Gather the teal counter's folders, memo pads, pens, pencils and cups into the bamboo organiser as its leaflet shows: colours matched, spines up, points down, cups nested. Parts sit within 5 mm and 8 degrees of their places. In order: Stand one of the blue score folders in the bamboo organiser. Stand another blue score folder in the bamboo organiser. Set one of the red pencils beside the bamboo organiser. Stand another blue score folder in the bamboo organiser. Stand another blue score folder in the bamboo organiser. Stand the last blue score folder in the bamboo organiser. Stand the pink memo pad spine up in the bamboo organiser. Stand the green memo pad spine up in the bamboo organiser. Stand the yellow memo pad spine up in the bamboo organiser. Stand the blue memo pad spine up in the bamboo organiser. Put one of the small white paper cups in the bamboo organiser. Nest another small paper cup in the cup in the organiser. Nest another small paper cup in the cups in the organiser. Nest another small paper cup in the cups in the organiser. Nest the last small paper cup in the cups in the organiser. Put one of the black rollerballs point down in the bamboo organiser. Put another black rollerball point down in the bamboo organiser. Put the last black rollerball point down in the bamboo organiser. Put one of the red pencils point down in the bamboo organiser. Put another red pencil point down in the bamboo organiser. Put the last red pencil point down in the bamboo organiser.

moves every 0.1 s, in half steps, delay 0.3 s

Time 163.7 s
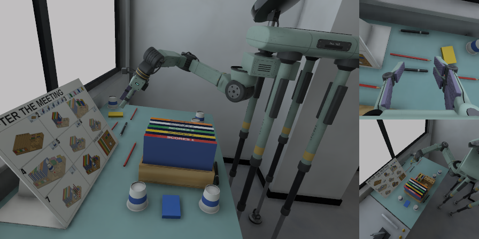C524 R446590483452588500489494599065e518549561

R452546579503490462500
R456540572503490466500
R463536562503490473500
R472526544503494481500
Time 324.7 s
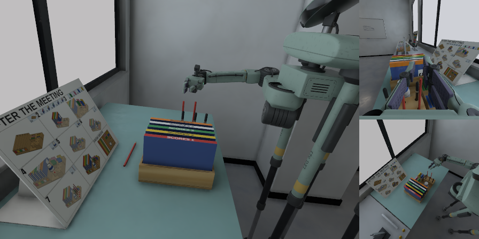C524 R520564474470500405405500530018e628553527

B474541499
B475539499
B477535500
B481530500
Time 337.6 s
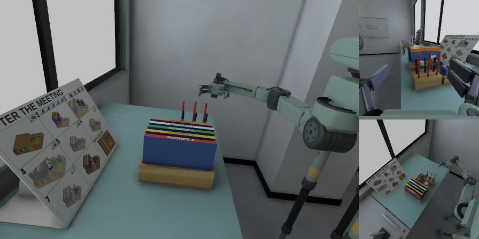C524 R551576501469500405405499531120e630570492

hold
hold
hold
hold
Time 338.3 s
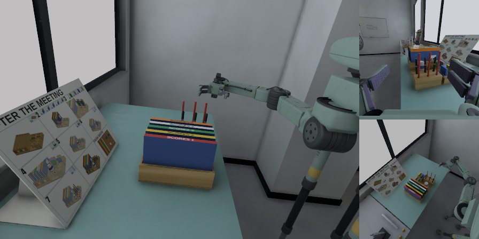C524 R551576501469500405405499531120e630570492

done
